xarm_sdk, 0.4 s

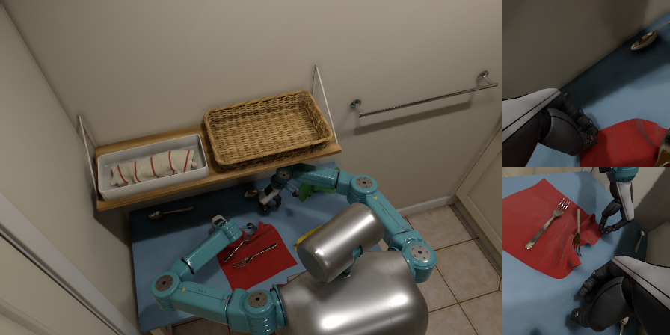R 565 41 53, -1 -25 -97, 3 97 -25, 19, tips 15 30 124, 21 64 126, 4 64 125. L 525 269 29, 0 0 -100, -95 -31 0, 0, tips 14 -42 124, 22 -51 126, 4 -50 125. Base. Camera -212 324 1386, 59 -15 -79, -29 -96 -3
right.set_servo_cartesian([565.1, 40.6, 52.7, -165.5, -0.3, 178.0])
right.set_gripper_position(172)
right.move_thumb(14.8, 29.6, 124.5)
right.move_index(21.0, 64.0, 125.8)
right.move_middle(4.2, 64.0, 125.0)
left.set_servo_cartesian([524.7, 268.7, 29.0, 180.0, 0.1, -72.1])
left.set_gripper_position(0)
left.move_thumb(14.3, -42.1, 123.5)
left.move_index(21.8, -51.2, 125.6)
left.move_middle(4.0, -50.2, 125.0)
base.move(0.0, 0.0, 0.0)

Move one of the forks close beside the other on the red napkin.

right.set_servo_cartesian([565.2, 40.5, 52.7, -165.5, -0.3, 178.0])
right.set_gripper_position(174)
right.move_thumb(14.7, 29.7, 124.5)
right.move_index(21.0, 63.9, 125.8)
right.move_middle(4.2, 64.2, 125.1)
left.set_servo_cartesian([523.1, 258.7, 25.8, 180.0, 0.1, -72.1])
left.move_thumb(15.1, -44.7, 122.7)
left.move_index(21.5, -47.7, 124.4)
left.move_middle(3.4, -50.2, 124.8)
base.move(-0.1, 0.0, 0.0)
